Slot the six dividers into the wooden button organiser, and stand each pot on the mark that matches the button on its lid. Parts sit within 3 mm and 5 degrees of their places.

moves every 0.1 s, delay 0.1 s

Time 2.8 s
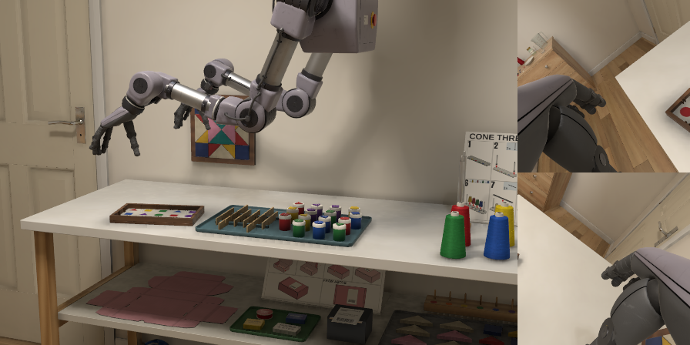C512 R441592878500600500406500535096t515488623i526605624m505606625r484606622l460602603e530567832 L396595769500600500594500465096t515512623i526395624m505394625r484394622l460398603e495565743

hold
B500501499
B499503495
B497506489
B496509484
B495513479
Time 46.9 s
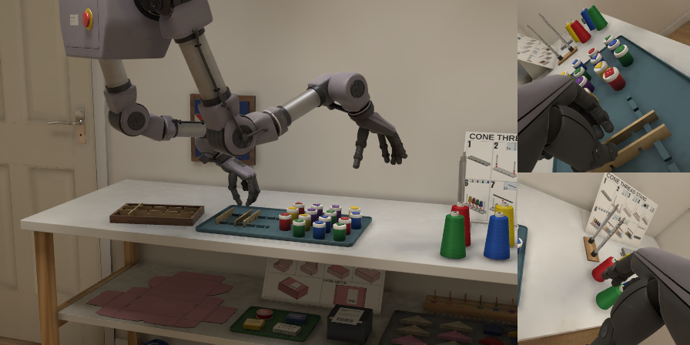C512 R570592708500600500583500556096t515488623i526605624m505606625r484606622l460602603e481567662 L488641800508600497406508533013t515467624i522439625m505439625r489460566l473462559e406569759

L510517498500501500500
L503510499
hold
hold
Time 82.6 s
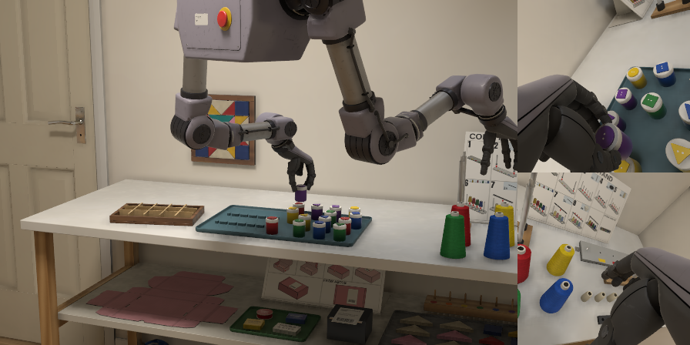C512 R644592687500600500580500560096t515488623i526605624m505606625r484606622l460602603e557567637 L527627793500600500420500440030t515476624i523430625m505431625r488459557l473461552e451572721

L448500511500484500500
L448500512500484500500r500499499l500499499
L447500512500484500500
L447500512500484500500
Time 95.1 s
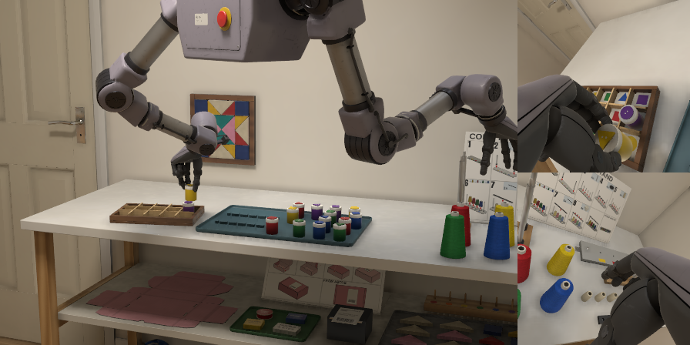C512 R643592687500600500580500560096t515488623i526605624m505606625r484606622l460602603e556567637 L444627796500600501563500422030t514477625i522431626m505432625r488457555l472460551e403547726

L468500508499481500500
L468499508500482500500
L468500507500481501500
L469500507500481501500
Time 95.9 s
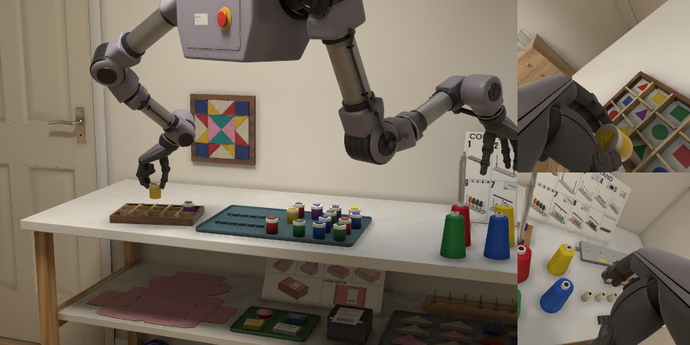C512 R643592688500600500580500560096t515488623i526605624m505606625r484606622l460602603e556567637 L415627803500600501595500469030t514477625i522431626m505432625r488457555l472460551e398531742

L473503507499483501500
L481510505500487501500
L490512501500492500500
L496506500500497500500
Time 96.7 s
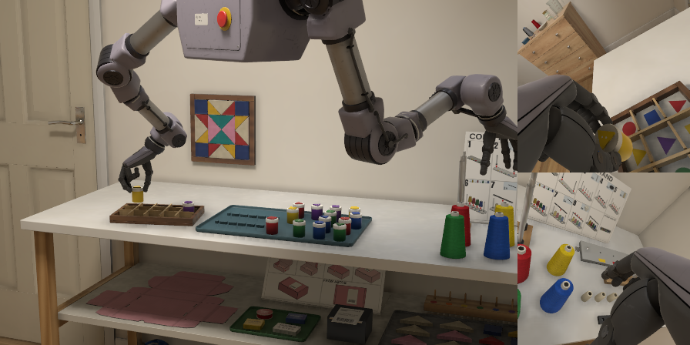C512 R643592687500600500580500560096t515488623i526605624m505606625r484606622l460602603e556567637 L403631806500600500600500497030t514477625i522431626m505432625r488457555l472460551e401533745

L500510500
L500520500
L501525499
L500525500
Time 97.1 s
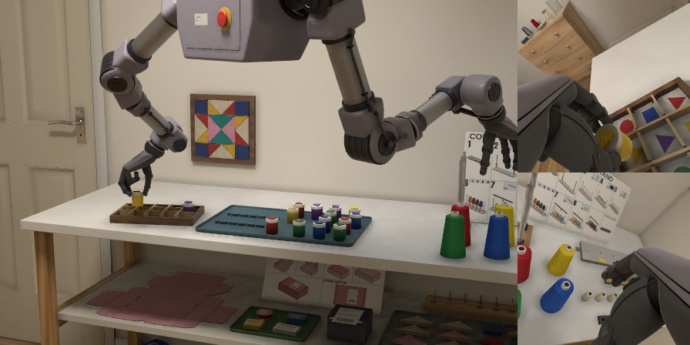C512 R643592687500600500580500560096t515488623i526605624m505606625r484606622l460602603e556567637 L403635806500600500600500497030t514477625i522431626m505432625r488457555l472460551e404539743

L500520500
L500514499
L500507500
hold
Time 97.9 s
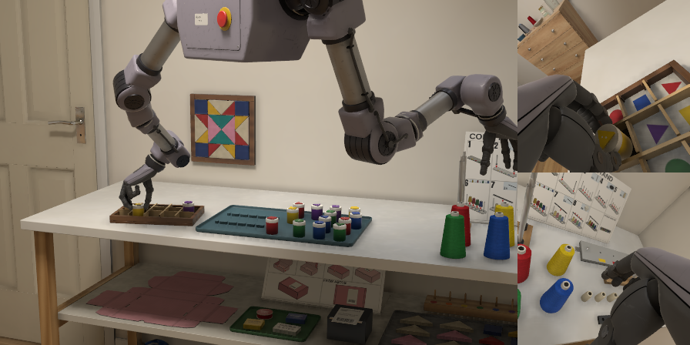C512 R643592687500600500580500560096t515488623i526605624m505606625r484606622l460602603e556567637 L403645806500600500600500497030t515477625i522431626m505432625r488457555l472460551e412549739

Lm500500499
Li500499500m500499500
Lt500501500i500499500m500498500
Lt500503500i500497500m500496500
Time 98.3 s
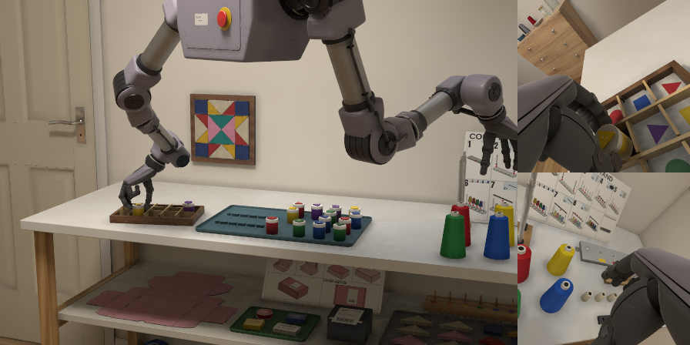C512 R643592687500600500580500560096t515488623i526605624m505606625r484606622l460602603e556567637 L403645806500600500600500497034t515479625i523430626m505431625r488457555l472460551e412549739

Lt500506500i501493500m500494500r500501503l500501502
Lt500504499i501494499r500501505l501502505
Lt500501499i500497499m500497500r500501505l501502506
Lt500499500r500501506
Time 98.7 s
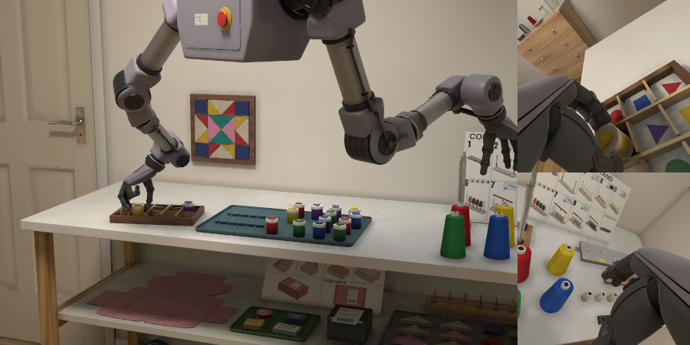C512 R643592687500600500580500560096t515488623i526605624m505606625r484606622l460602603e556567637 L403645806500600500600500497044t515484625i523424626m505425625r488458558l473461553e412549739

Lr500501505l500500503
L500498500r500501504l500500502
L500488500
L501478500500502500500r500501501
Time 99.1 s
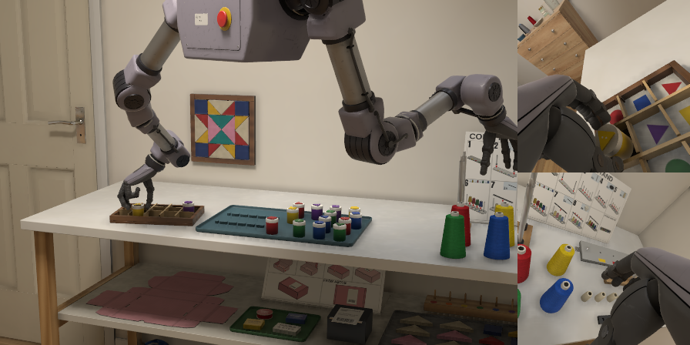C512 R644592687500600500580500560096t515488623i526605624m505606625r484606622l460602603e556567637 L403644806500600500600500497044t515483624i523424625m505424625r489459565l473462559e412548739

L510477500500506500500
L521481499500510500500
L534488499500514500500
L544495499499517500500
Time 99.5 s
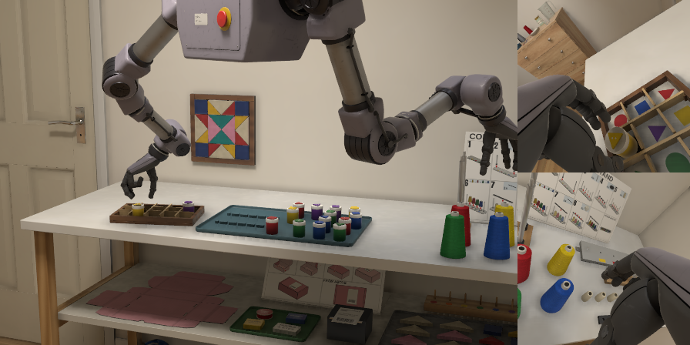C512 R643592688500600500580500560096t515488623i526605624m505606625r484606622l460602603e556567637 L407635806500600501599500488044t515483624i523424625m505424625r489460566l473462559e404540741

L549499498499518500500
L548500498500518499500
L548501499500518499500
L548501499500518500500
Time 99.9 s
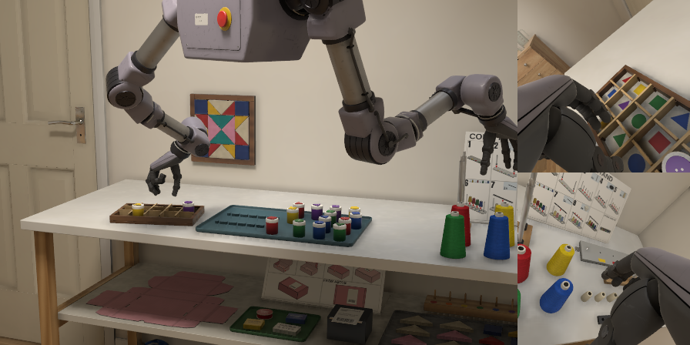C512 R644592687500600500580500560096t515488623i526605624m505606625r484606622l460602603e556567637 L428633805500600500593500462044t515483624i523424625m505424625r489460566l473462559e409548735

L549500498500518500500
L548500498500518500500
L547501498501518499500
L549501498501519499500
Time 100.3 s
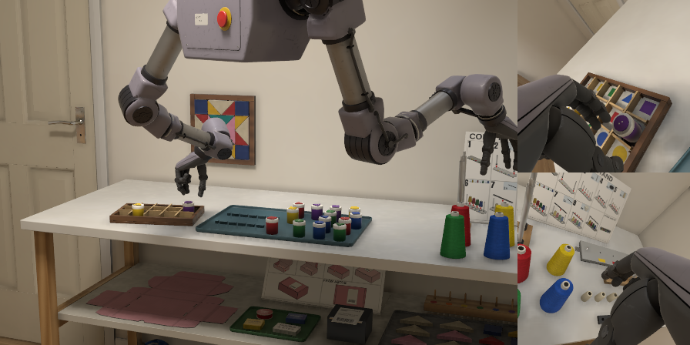C512 R643592687500600500580500560096t515488623i526605624m505606625r484606622l460602603e556567637 L449633805499600500579500438044t515483624i523424625m505424625r489460566l473462559e419559729

L548501498500519500500
L549500499500518500500
L549500499500518499500
L548500499500518499500
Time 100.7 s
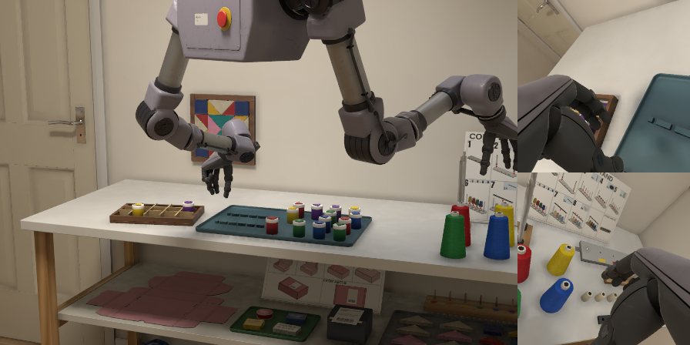C512 R643592687500600500580500560096t515488623i526605624m505606625r484606622l460602603e556567637 L471634804499600500558501418044t515483624i523424625m505424625r489460566l473462559e433567723

L547500498500518500500
L549500498500518500500
L548501498500518499500
L547500499500518499500
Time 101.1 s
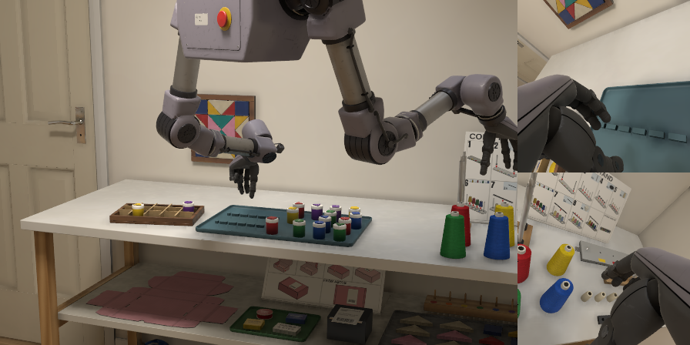C512 R644592687500600500580500560096t515488623i526605624m505606625r484606622l460602603e556567637 L492634803499600500533500406044t515483624i523424625m505424625r489460566l473462559e446571719

L548500499500518499500
L549500499500519499500
L548500498500518500500
L548500498500518500500
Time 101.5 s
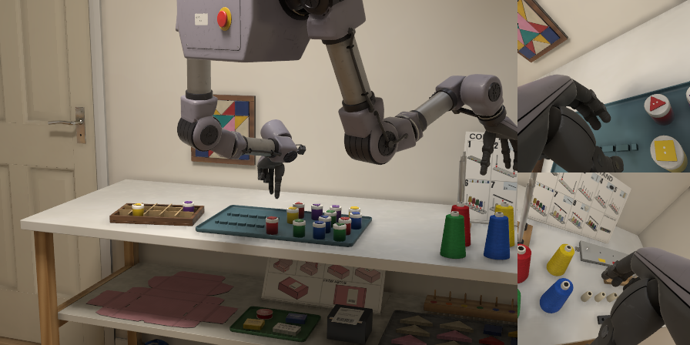C512 R644592687500600500580500560096t515488623i526605624m505606625r484606622l460602603e556567637 L514634802500600500505500400044t515483624i523424625m505424625r489460566l473462559e460573718

L548500499500518499500
L547500499500518499500
L547499498500518500500
L548500498500518499500
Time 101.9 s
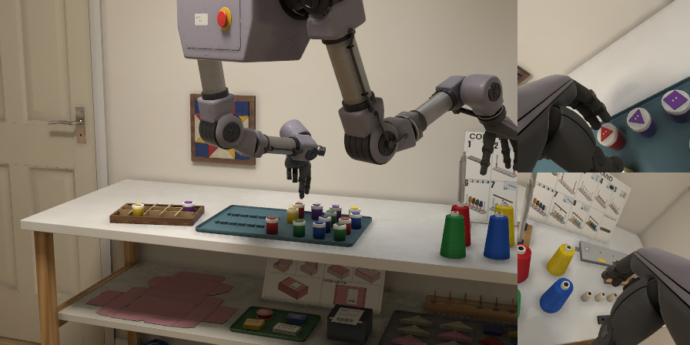C512 R643592687500600500580500560096t515488623i526605624m505606625r484606622l460602603e556567637 L535634802500600500478500403044t515483624i523424625m505424625r489460566l473462559e474572719

L543502499500517499500
L536504499500514500500
L524511499500510500500
L513516499500508499500
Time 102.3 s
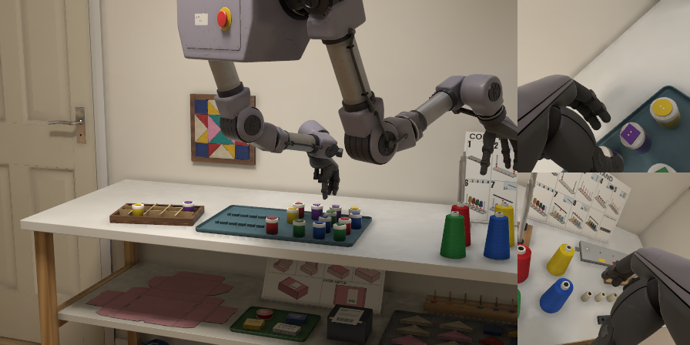C512 R643592688500600500580500560096t515488623i526605624m505606625r484606622l460602603e556567637 L554635801499600500454500411044t515483624i523424625m505424625r489460566l473462559e487569723

L503511500
L500504501
hold
hold
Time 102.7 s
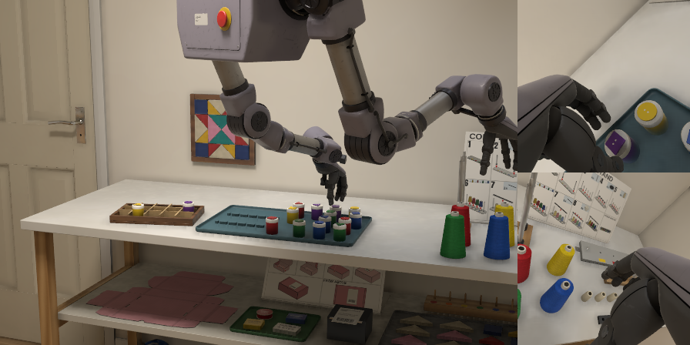C512 R643592687500600500580500560096t515488623i526605624m505606625r484606622l460602603e556567637 L558639801500600500448500415044t515483624i523424625m505424625r489460566l473462559e490567725

L500507500
L501514500
L501515501
L500512501
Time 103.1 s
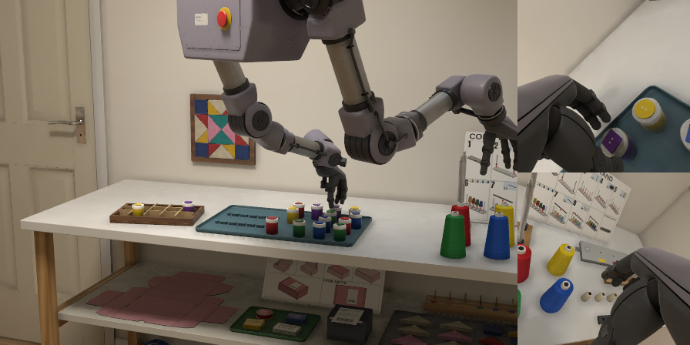C512 R644592687500600500580500560096t515488623i526605624m505606625r484606622l460602603e556567637 L558642801500600500448500415044t515483624i523424625m505424625r489460566l473462559e492566726

L500507501
hold
hold
Lt500498500i500501500m500501500
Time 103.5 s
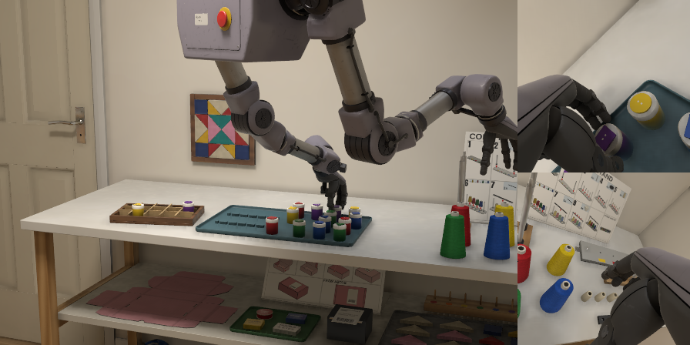C512 R643592687500600500580500560096t515488623i526605624m505606625r484606622l460602603e556567637 L558646801500600500448500415044t515483624i523424625m505424625r489460566l473462559e493565727

Lt500495500i500504500m500504500
Lt500495500
Lt500495500i500504500m500504500
Lt500496500i500504500m500504500
Lt500495500i500504500m500504500
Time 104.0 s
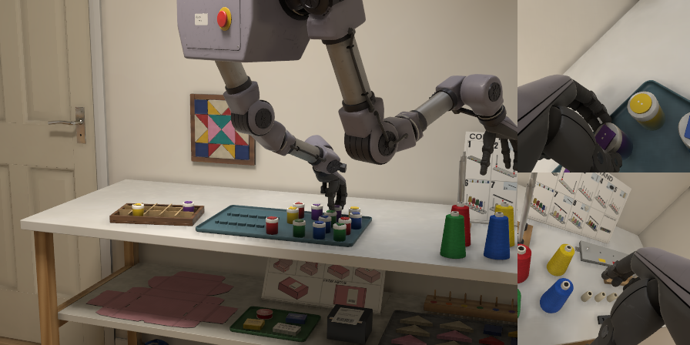C512 R643592687500600500580500560096t515488623i526605624m505606625r484606622l460602603e556567637 L558646801500600500448500415035t515478625i523428625m505428625r489460566l473462559e493565727

Lt501500500i500499500m500501500
Lt501495499i500501500
Lt501491498i500503500m500503499r500499498l500500498
Lt501488497i500505499m500505498r500500497
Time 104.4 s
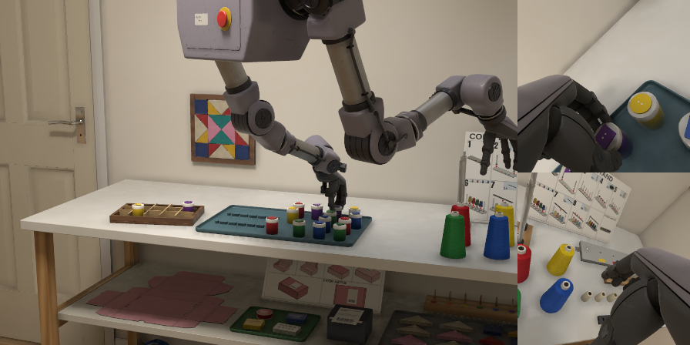C512 R643592687500600500580500560096t515488623i526605624m505606625r484606622l460602603e556567637 L558646801500600500448500415033t515476625i523428625m505429625r489460566l473462559e493566727

L500498500i500506499r500500497l500500497
L500487499t500489498i499507499m500506499r500500497
L500475500m500506499r500500497l500500498
L500467500r500500497l500500498
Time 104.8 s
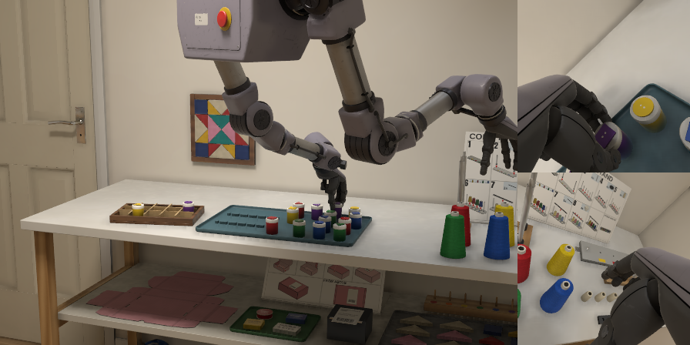C512 R643592687500600500580500560096t515488623i526605624m505606625r484606622l460602603e556567637 L558642801500600500448500415031t515475624i523429626m505430625r489460562l473462556e492566726

L498464501500498500500r500499497l500500498
L490473502500494500500
L479482504500490501500t502488497r500499498l500499498
L466491507500486501500
